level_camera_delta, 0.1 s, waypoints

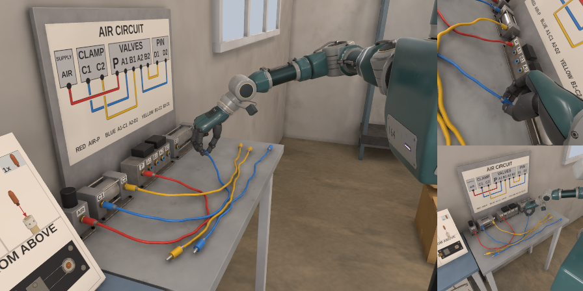R -41 403 979, -13 98 13, -90 -6 -43, 7, tips 15 35 124, 23 58 126, 7 57 126, -10 41 57, -22 41 52. Base. Camera 454, 0 37 93, 100 0 0

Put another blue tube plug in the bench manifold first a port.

R489499488498490502493t503523491i498489496m499488495r499501499l500500500 B500500500
